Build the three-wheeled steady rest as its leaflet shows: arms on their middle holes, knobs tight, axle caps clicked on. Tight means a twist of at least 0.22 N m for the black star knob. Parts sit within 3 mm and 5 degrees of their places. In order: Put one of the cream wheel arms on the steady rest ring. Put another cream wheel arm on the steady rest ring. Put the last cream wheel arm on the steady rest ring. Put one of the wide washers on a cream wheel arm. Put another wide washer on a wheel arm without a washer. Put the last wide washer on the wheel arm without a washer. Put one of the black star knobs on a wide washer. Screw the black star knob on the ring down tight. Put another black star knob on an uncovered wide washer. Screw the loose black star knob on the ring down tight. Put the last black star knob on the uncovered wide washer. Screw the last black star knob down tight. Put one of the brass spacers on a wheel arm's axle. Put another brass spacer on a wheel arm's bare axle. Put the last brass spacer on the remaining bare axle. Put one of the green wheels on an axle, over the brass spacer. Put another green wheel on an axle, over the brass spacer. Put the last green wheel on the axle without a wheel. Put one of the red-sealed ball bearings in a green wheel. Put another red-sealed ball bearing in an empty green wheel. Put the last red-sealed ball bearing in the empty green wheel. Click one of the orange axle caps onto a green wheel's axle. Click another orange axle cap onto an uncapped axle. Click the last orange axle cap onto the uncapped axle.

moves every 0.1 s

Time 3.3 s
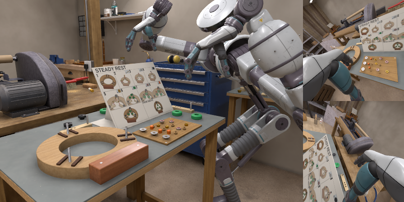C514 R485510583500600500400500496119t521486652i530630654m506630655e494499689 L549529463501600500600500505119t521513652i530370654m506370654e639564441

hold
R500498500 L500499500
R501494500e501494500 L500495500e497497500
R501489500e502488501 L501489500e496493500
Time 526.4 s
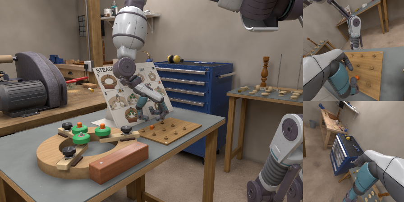C514 R632452628500600500496500600119t521486652i530630654m506630655e736448606 L499583491500600500400500495014t524466633i526418635m509446593e494426532

hold
L500501499
L500501500
hold
hold
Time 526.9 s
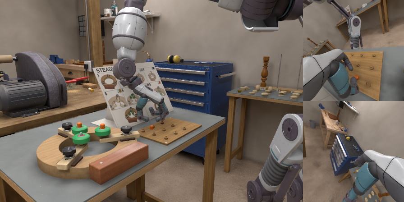C514 R633452628500600500496500600119t521486652i530630654m506630655e736448606 L499584491500600500400500495014t524466633i526418635m509446593e493427532

hold
L500504500
L500509500
L500512500
L500511500
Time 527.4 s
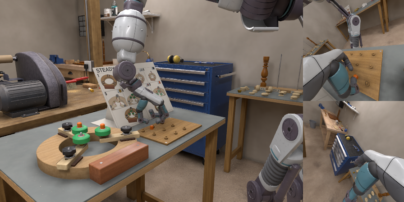C514 R633452628500600500496500600119t521486652i530630654m506630655e736448606 L499587491500600500400500495014t524466633i526418635m509446593e492429531

L500510500
L500509500
L500507500
L500504500
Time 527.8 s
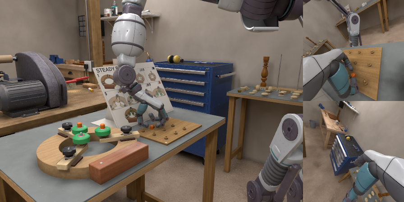C514 R633452628500600500496500600119t521486652i530630654m506630655e736448606 L499591491500600500400500495014t524466633i526418635m509446593e490432529

L500503500
hold
hold
Lt500498500i500501500
Lt500495500i501505500
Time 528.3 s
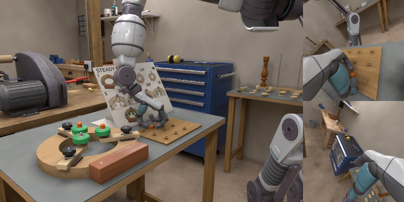C514 R633452628500600500496500600119t521486652i530630654m506630655e736448606 L499592491500600500400500495013t524465633i526418635m509446593e490433528

hold
Li501505500
Li500505500
hold
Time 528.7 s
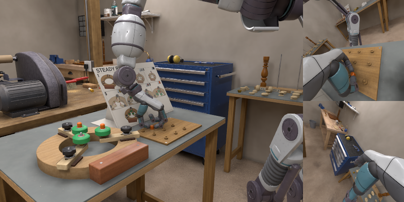C514 R633452628500600500496500600119t521486652i530630654m506630655e736448606 L499592491500600500400500495005t524461633i527425635m509446593e490433529

Lt500499500i500505500
Lt500497500i501505500
Lt500501500i500501500
Lt500499499i500501499m500500499
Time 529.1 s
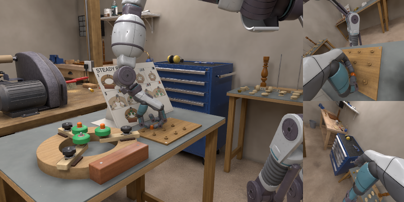C514 R633452628500600500496500600119t521486652i530630654m506630655e736448606 L499592491500600500400500495004t524461634i527427636m509446593e490433529

Lt500497498i500502498m500501496
hold
Lt500496499i500503499m500500496
Lm500500496
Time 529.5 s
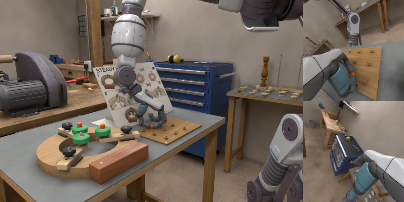C514 R633452628500600500496500600119t521486652i530630654m506630655e736448606 L499592491500600500400500495002t524460633i527428635m509446588e490433529

Lm500500496
Lm500500496
L500499500
L500497500m500500497
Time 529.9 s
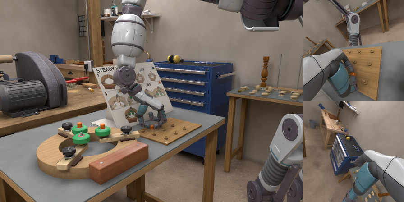C514 R633452628500600500496500600119t521486652i530630654m506630655e736448606 L499591491500600500400500495002t524460633i527428635m509446584e490432529

L500494500
L500492500m500499497e504495507
L500488500
L499485499
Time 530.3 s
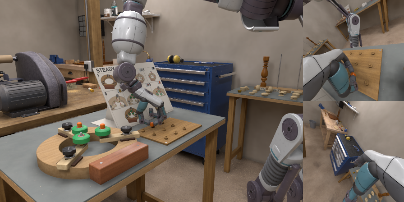C514 R632452628500600500496500600119t521486652i530630654m506630655e736448606 L499587491500600500400500495003t524460633i527428635m509445581e492430531

L494483492
L487482484
L480483476500502500500
L475484470500503500500e498501495
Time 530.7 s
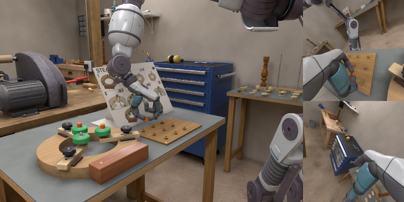C514 R633452628500600500496500600119t521486652i530630654m506630655e736448606 L494581485500600500400500496003t524460633i527428635m509445581e493426530

L470484465500503500500e496504493
L467482462500503500500e495505491
L466481460500504500500e494506489
L466482459500504500500
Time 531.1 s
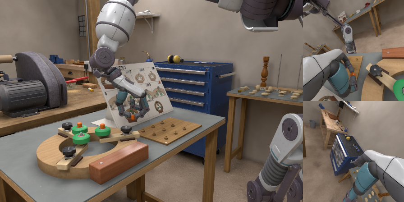C514 R633452628500600500496500600119t521486652i530630654m506630655e736448606 L479572467500600500400500502003t524460633i527428635m509445581e491428527

L466482460500504500500
L466482460499504501500
L466483460499504501500
L465485459500504501500
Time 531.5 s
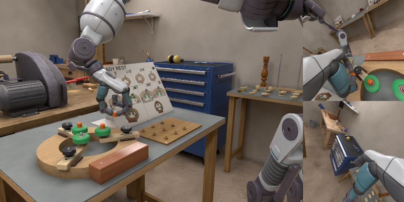C514 R633452628500600500496500600119t521486652i530630654m506630655e736448606 L464564450500600500400500507003t524460633i527428635m509445581e488431520

L464489459500504500500e490519479
L464493459500503500500
L466498462500503501500
L470503467
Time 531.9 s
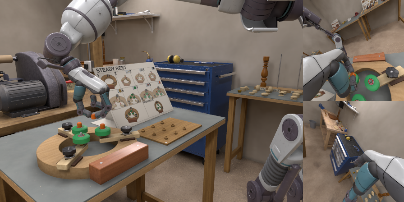C514 R632452628500600501496499600119t521486652i530630654m506630655e736448606 L449562434501600501401501512003t524460633i527428635m509445581e483440509

L476509474499501501500
L483512480
L490513489
L495511495
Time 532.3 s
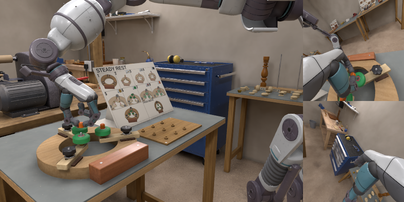C514 R632452628500600500496500600119t521486652i530630654m506630655e736448606 L443566427501600500401501512003t524460633i527428635m509445581e480448500

L498507499
L499504500
hold
hold
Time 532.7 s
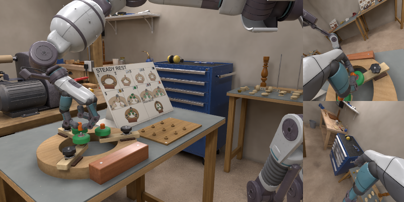C514 R633452628500600500496500600119t521486652i530630654m506630655e736448606 L442568427500600500401500512003t524460633i527428635m509445581e480449498

Lt502497499
hold
hold
L500502500
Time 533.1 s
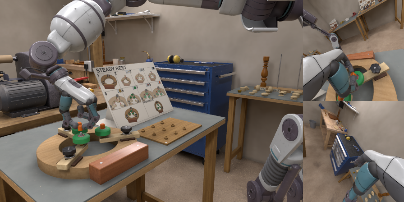C514 R633452628500600500496500600119t521486652i530630654m506630655e736448606 L442568427500600500401500512003t525460633i527428635m509445581e480449498

L500504500
L500505500
L500505500
L500504500
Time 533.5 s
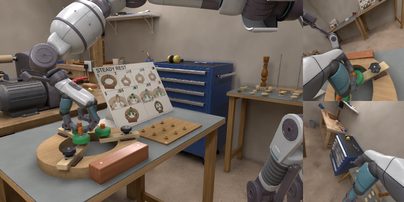C514 R633452628500600500496500600119t521486652i530630654m506630655e736448606 L442570427500600500401500512003t525460633i527428635m509445581e480450498

L500503500
L500503500
L500503500
hold
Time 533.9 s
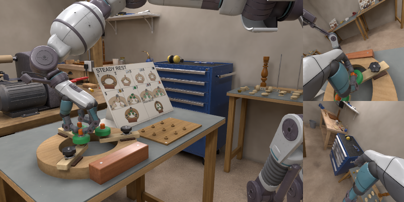C514 R633452628500600500496500600119t521486652i530630654m506630655e736448606 L442572427500600500401500512003t525460633i527428635m509445581e480451497

L500501500
hold
hold
hold
L500502500t500494498i501505498
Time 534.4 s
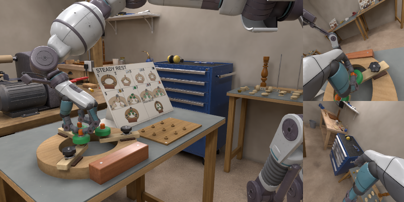C514 R633452628500600500496500600119t521486652i530630654m506630655e736448606 L442572427500600500401500512003t525460633i527428635m509445581e480451497

L500504500t500492497i501508496
L500505500m500499499
L499504500t501492497i502508496
L499504500m500499498
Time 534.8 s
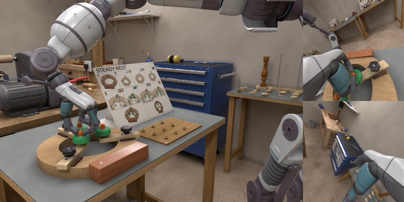C514 R633452628500600500496500600119t521486652i530630654m506630655e736448606 L442573427500600499401500512002t525459633i527428635m509444580e479451496

L500504500
L500504499t501492497
hold
L500502499
L500500499
L500498499
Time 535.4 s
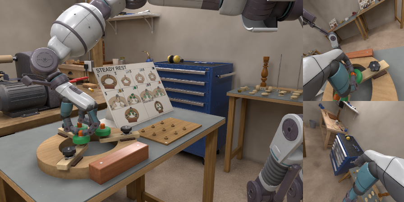C514 R633452628500600500496500600119t521486652i530630654m506630655e736448606 L442573427500600499401500512002t525459633i528428635m509444579e479451496

L500497499
L500496499
hold
hold
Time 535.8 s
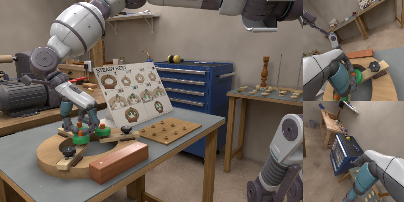C514 R632452628500600500496500600119t521486652i530630654m506630655e736448606 L442572427500600500401500512002t525459633i528428635m509444579e480451497

L500497500
hold
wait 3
Lt500496499i500505498
Lt500500501i500501500
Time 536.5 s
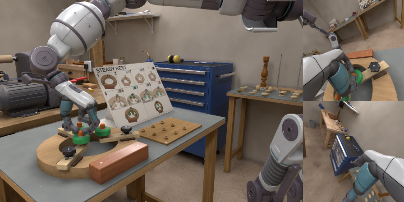C514 R632452628500600500496500600119t521486652i530630654m506630655e736448606 L442572427500600500401500512002t525458633i528428636m509444579e480451497

Lt500501500i500499500
hold
L500500500t500502499i500498499
Li500498500
Lt500505500i499495500m500500501
Lt500504500i499494500m500501506
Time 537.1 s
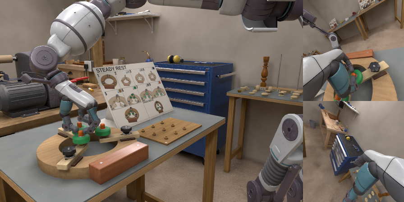C514 R633452628500600500496500600119t521486652i530630654m506630655e736448606 L442572427500600500401500512006t524461633i527425635m509444579e480451497

Lt500502501m500500507
Lm500500507
L500498500m500500507
L500495500m500501506
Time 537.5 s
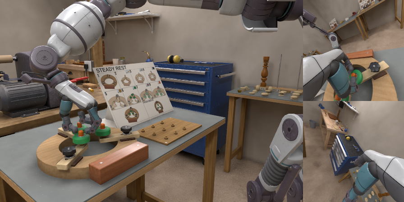C514 R633452628500600500496500600119t521486652i530630654m506630655e736448606 L442571427500600500401500512010t524463634i527420635m509444587e480450497

L501491502t500503500i499497500m500501505
L504488507t500507501i499494500
L507484512t500509500i498491500
L509479517t500509499i498489500m500500501
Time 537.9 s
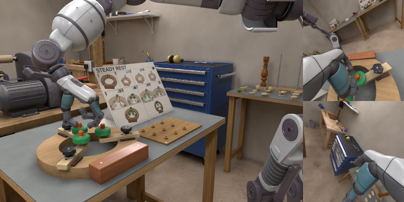C514 R632452628500600500496500600119t521486652i530630654m506630655e736448606 L444566429500600500401500512018t524469634i525415635m509445592e481446501

L511473521t497511506i498489506e507478527
L513468524t496510509i498494507e510475532
L514464525t499507508i499497506e512472532
L514463525t500503504i499497504e514471530
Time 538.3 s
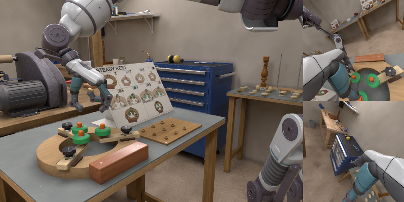C514 R633452628500600500496500600119t521486652i530630654m506630655e736448606 L449553439499600499401499512035t521481642i523405642m509445593e485435514

L512467522e514475527
L510474518
L507481513
L505487509t500501500
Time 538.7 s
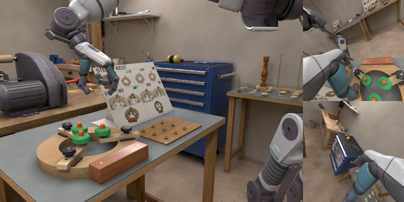C514 R633452628500600500496500600119t521486652i530630654m506630655e736448606 L453541447499600499401499512037t522481643i522402644m509445593e490426523

L503493505
L501496503
L501498502
hold
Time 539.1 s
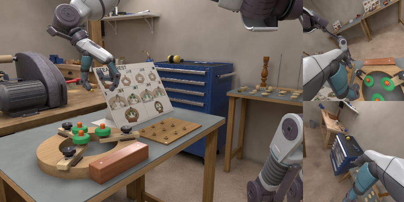C514 R633452628500600500496500600119t521486652i530630654m506630655e736448606 L454539448500600500401500512038t522482643i522402644m509445593e491424525

hold
hold
hold
hold
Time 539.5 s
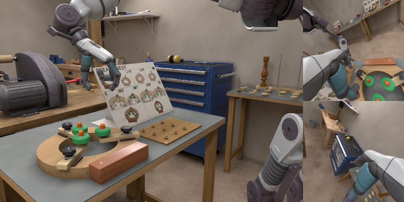C514 R633452628500600500496500600119t521486652i530630654m506630655e736448606 L455539448500600500401500512038t522482643i522402644m509445593e491424525

hold
hold
hold
hold
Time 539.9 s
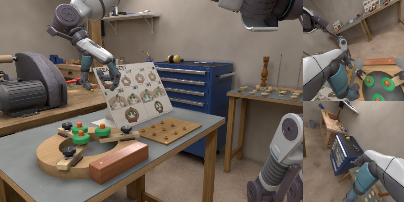C514 R633452628500600500496500600119t521486652i530630654m506630655e736448606 L455539448500600500401500512038t522482643i522402644m509445593e491424525

done
